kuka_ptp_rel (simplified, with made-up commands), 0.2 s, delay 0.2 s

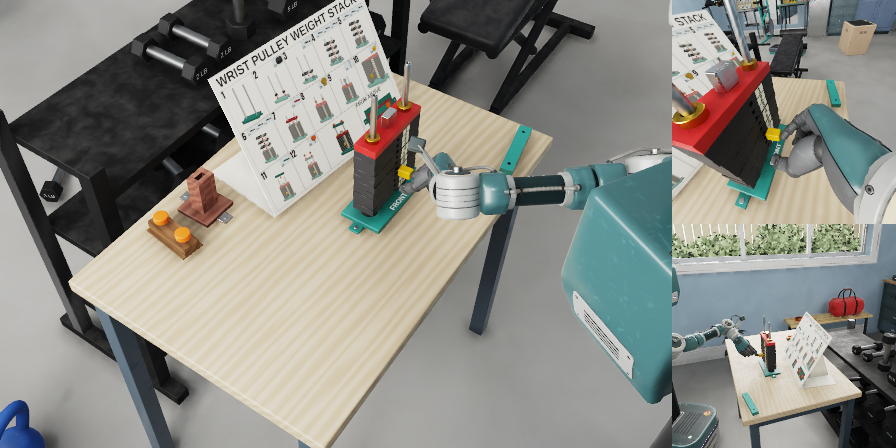R joints 41 18 -74 94 -9 -90 145, 581 16 101, 58 32 -75, 49 -87 1, 15, tips 15 25 124, 15 67 125, 6 43 73, -10 40 66, -21 39 60. Torso joints 731. Base. Camera -264 581 1108, 60 -29 -75, -43 -90 0

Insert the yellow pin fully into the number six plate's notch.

GRIP(15.0)
